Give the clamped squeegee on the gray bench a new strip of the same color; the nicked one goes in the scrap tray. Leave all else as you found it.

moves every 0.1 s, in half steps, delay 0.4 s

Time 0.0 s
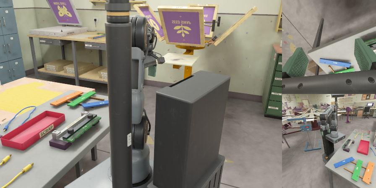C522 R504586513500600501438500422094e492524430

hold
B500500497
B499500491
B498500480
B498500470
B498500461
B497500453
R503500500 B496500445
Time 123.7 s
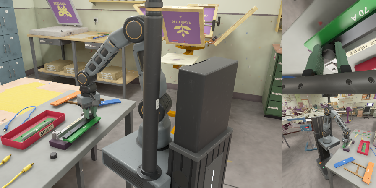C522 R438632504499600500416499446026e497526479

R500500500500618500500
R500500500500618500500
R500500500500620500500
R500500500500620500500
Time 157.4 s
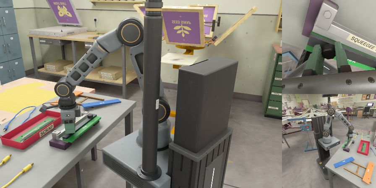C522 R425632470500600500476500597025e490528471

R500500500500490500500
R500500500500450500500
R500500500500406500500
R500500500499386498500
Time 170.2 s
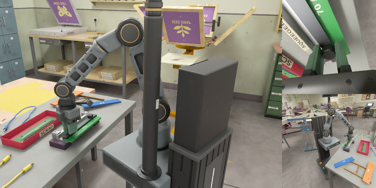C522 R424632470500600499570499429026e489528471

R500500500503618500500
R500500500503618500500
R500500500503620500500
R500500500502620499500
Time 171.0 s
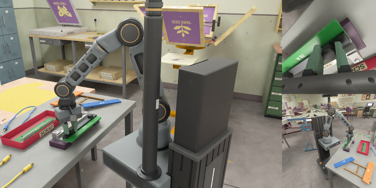C522 R424632470500600499415500447026e489528471

R500500500502620499500
R500500500502620499500
R500500500502612499500
R500500500500570500500
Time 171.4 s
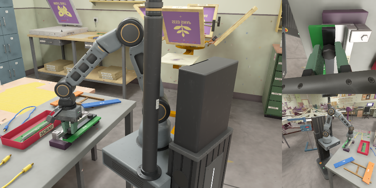C522 R424632470500600500406500533026e489528471

hold
R500500500500504500500
hold
hold
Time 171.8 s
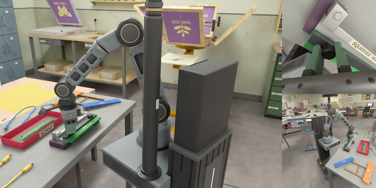C522 R425632470500600500465500594026e489528471

R500500500500500500510
R500500500500500500507
hold
hold
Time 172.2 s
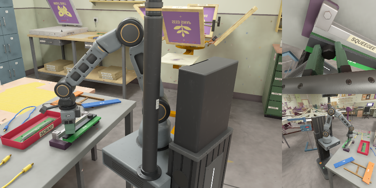C522 R425632470500600500476500597026e489528471

hold
hold
R500500500500492500500
R500500500500452500500
R500500500500408500500
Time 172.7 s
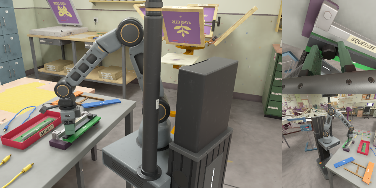C522 R424632470500600500476500597032e489528471

R500500500500388500500
R500500500499384498500
R500500500499386498500
R500500500500386500500
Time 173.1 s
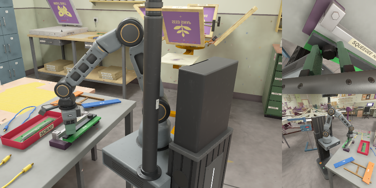C522 R424632470500600500453500588033e489528471

R500500500498384501500
R500500500499384498500
R501500502500384500500
R500500500500386500500
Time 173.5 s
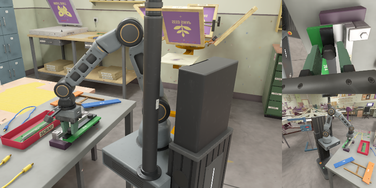C522 R424632470500600500402500522033e489528471

R500500500499386498500
R500500500499386498500
R500500500498386501500
R500498500498384501500
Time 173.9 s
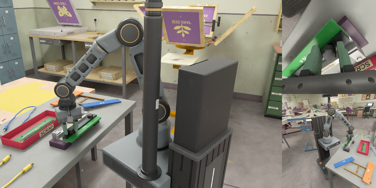C522 R425632470500600500421500439033e489528471

R500500500500384500500
R500500500500386500500
R501500502500386500500
R501500502500386500500
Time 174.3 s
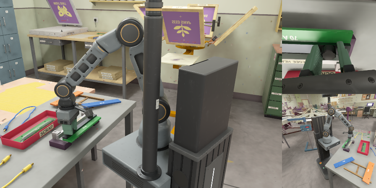C522 R425632470500600500495500400033e489528471

R500500500500384500500
R500500500499392498500
R500500500500434500500
R500500500500476500500
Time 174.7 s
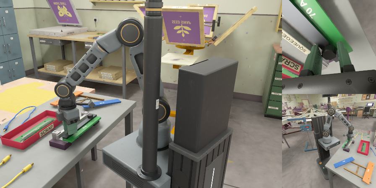C522 R425632470500600500573500431033e489528471

hold
hold
R500500500500502500468
hold
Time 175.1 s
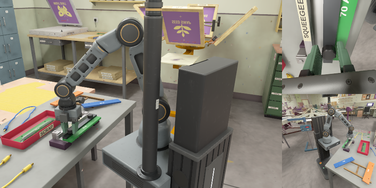C522 R425632470500600500599500487033e489528471

hold
hold
hold
hold
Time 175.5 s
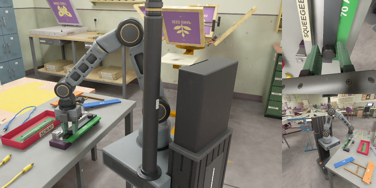C522 R425632470500600500599500487033e489528471

R500500500500508500500
R500500500500548500500
R501500502500592500500
R501500502500614500500
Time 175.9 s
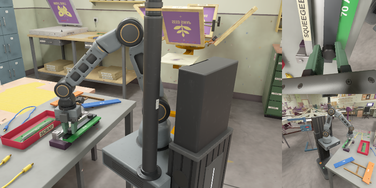C522 R424632470500600500599500487026e489528471

R501500502502618499500
R501500502502618499500
R501500502502620499500
R501500502502618499500
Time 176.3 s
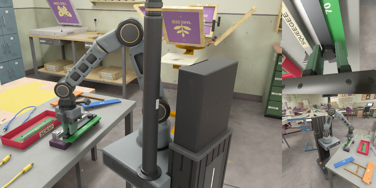C522 R424632470500600500582500443026e489528471

R501500502502618499500
R500500500502618499500
R500500500502618499500
R500500500502620499500
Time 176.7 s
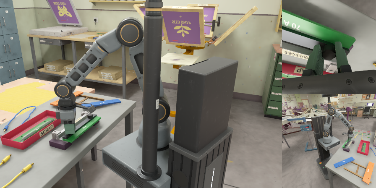C522 R424632470500600499508499400026e489528471

R500500500502618499500
R500500500502618499500
R500500500502614499500
R500500500500594497500
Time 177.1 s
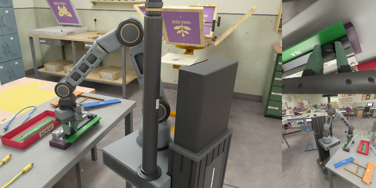C522 R424632470499600499427499431026e489528471

R500500500500574497500
R500500500500564497500
R500500500500564497500
R500500500499564498500
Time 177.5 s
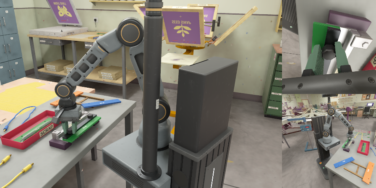C522 R424633470499600500400499509026e489528471

R500500500499560498500
R500500500499540498500
hold
hold
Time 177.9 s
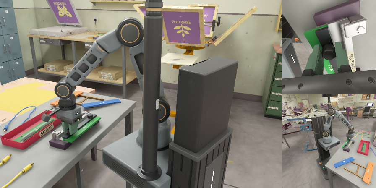C522 R424633470500600500416500554026e489528471

R500500500500504500521
hold
hold
hold
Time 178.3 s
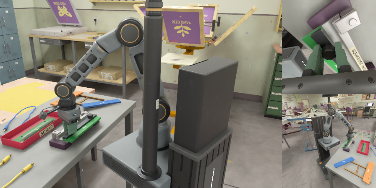C522 R424633470500600500430500571026e489528471

hold
hold
hold
hold
R500496500
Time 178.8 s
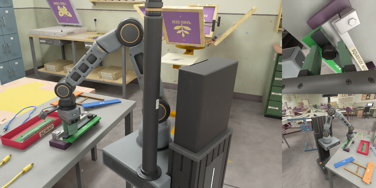C522 R424633470500600500430500572040e489528471

R500482500
R503462500500494500500
R506440501500470500500
R510426500500444500500
R518424501499428498500
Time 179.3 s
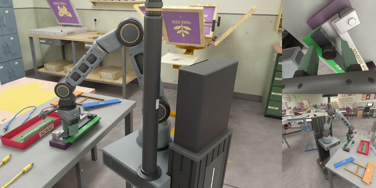C522 R424632470500600500431500572047e489528471

R528426501499420498500
R537428502500418500500
R542434502500420500500
R537448502502434499500
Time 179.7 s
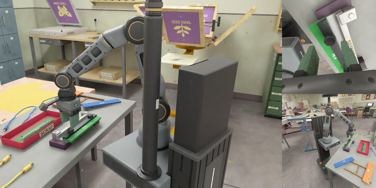C522 R426620470499600500417500555047e498525471

R528466501500452497500
R516484500499474498500
hold
hold
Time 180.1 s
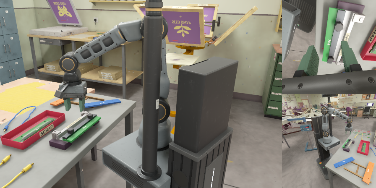C522 R433605470499600500400499498047e512524471

hold
hold
hold
hold
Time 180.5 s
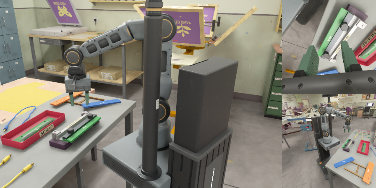C522 R437600470500600500403500475047e518524471

hold
hold
hold
hold
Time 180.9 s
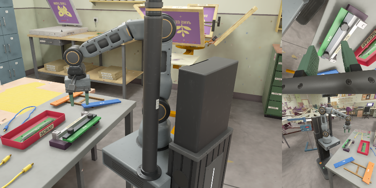C522 R437600470500600500403500476047e517524471

hold
hold
hold
hold
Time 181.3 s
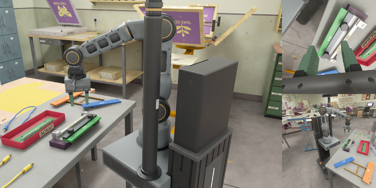C522 R437600470500600500403500476047e517524471

done
